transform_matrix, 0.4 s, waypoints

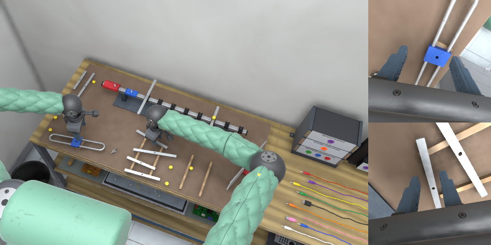R 669 193 55, 0 0 -100, -100 4 0, 32. L 507 486 100, 0 0 -100, -91 -42 0, 68. Camera 48 -202 1455, 47 20 -86, 50 -86 7
right matrix: -0.039 -0.999 0.000 0.669 -0.999 0.039 -0.002 0.193 0.002 0.000 -1.000 0.055; gripper: 0.032
left matrix: 0.423 -0.906 0.004 0.507 -0.906 -0.423 -0.001 0.486 0.003 -0.003 -1.000 0.100; gripper: 0.068

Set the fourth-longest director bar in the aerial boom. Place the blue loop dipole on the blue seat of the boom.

right matrix: -0.038 -0.999 0.000 0.669 -0.999 0.038 -0.002 0.193 0.002 0.000 -1.000 0.053
left matrix: 0.306 -0.952 0.001 0.475 -0.952 -0.306 0.001 0.500 -0.001 -0.001 -1.000 0.059
